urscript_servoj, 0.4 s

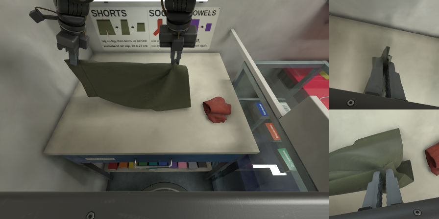R joints 124 1 -114 83 -70 28 -8, 571 -40 382, 14 0 -99, -1 -100 0, 8. L joints 129 13 -143 86 -78 29 -127, 576 340 379, -2 43 -90, 100 -1 -2, 6. Torso joints 671. Base. Head 0 54. Camera 124 0 695, 58 0 -81, 0 -100 0
servoj([2.1581, 0.0211, -1.9928, 1.4516, -1.2141, 0.4917, -0.1354]) # right
rq_move(236) # right
servoj([2.2587, 0.2266, -2.4918, 1.5048, -1.3556, 0.5110, -2.2245]) # left
rq_move(240) # left
set_torso([0.671])
set_base([0.000, 0.000, 0.0000])
set_head([0.0006, 0.9510])

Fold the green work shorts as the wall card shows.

servoj([2.2729, 0.0830, -1.9880, 1.5589, -1.2197, 0.6093, -0.1031]) # right
rq_move(244) # right
servoj([2.3869, 0.1869, -2.5078, 1.6066, -1.3542, 0.6328, -2.1919]) # left
rq_move(244) # left
set_base([0.000, 0.000, 0.0001])
set_head([0.0018, 0.9505])
